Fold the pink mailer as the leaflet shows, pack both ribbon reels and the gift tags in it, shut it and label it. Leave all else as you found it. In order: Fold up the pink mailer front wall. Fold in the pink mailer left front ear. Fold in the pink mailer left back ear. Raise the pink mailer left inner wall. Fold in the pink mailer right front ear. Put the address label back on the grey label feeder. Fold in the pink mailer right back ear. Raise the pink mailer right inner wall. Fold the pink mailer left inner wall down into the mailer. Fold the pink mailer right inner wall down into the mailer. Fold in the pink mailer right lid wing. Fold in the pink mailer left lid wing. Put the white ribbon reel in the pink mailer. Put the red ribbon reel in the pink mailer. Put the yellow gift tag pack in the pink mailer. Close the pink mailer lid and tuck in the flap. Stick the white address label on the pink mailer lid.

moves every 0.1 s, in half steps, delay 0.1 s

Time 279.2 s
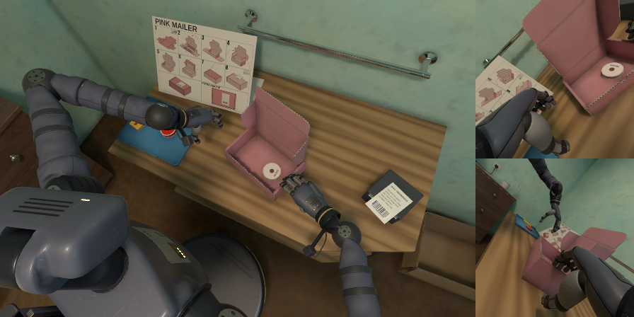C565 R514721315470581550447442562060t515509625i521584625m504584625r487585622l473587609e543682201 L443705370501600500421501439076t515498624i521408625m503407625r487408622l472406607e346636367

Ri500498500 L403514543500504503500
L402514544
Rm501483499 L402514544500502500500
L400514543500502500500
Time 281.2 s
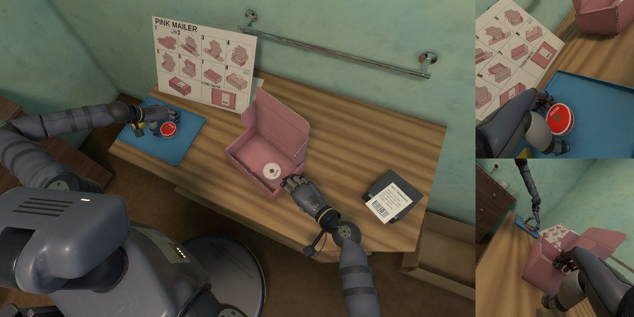C565 R514721315471581550447442562060t515509625i521584625m504584625r487585622l473587609e543682201 L399732393499600500419499442076t515498624i521408625m504408625r487408622l472406607e318648344

hold
Rm500483498 Lt500496500i500504500m501504500r500503500l500502501
Lt500488500i500512500m500512500r500511500l500510502
Lt500488500m500512500r500511500l501510502
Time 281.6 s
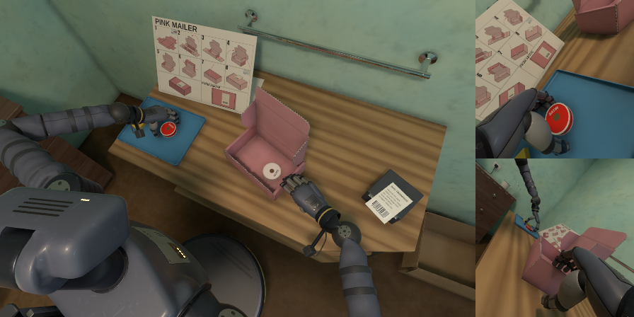C565 R514721315470581550447442562060t515509625i521584625m504584625r487585622l473587609e543682201 L399732392499600500419499442066t515494625i521413626m504412625r487412622l472410609e318648344

Lt500490500i500510500m500511500r500510500
Ri500498500 Lt501497500i500501500m500497500r500502500
Lt501490500i499504500m500496500
Lt501483499i499507500m500498500
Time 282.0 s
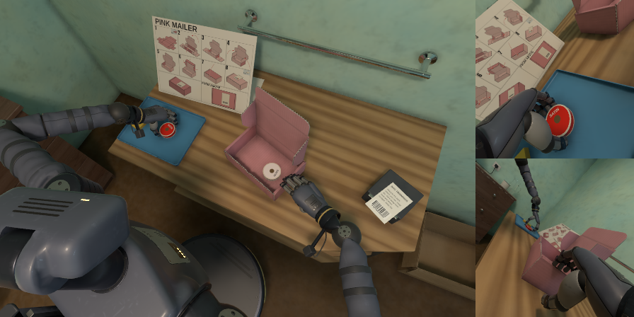C565 R514721315470581550447442562060t515509625i521584625m504584625r487585622l473587609e543682201 L399732392499600500419499442059t515490625i521415626m504416625r487420622l473416610e318648343

Lt501485499m500502500
Lt501484498i500513499m500506499r500502500l500503500
Ri500499501 Li500514499l500504500
Rm501483499 Lr500503500
hold
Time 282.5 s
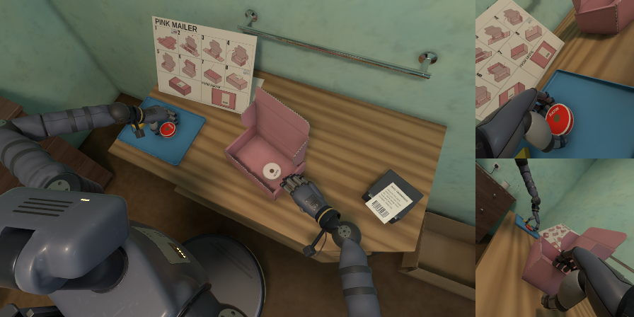C565 R514721315470581550447442562061t515509625i521585626m504585625r487585622l473587609e543682201 L399732392499600500419499442057t514488625i521415626m504417625r487421622l473420610e318648343

Ri500498500
L502496503
L504458502
L509418496
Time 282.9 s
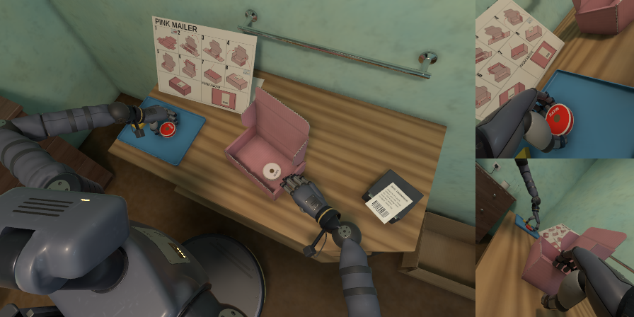C565 R514721315470581550447442562061t515509625i521585626m504585625r487585622l473587609e543682201 L399729393499600500419499442057t514488625i521415626m504417625r487422622l473420610e317648342

L524406478
Ri500498500m501483498 L541416461
L558434447500498500500
L570452439500496500500
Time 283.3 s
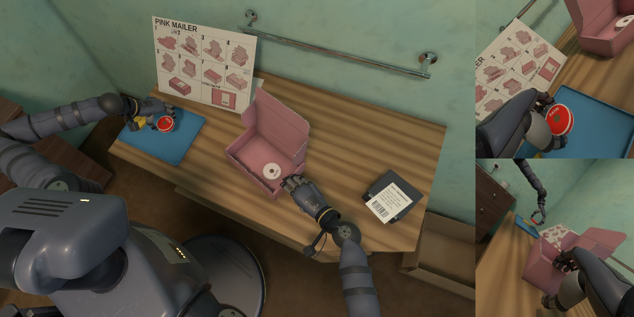C565 R514721315470581550447442562061t515509625i521585626m504585626r487585622l473587609e543682201 L407711385499600500419500441057t514488625i521415626m504417625r487422622l473420610e315648339

L579466438
L587476439497498500500
Ri500497499m500483497 L593484445497498500500
L597492450498498501500
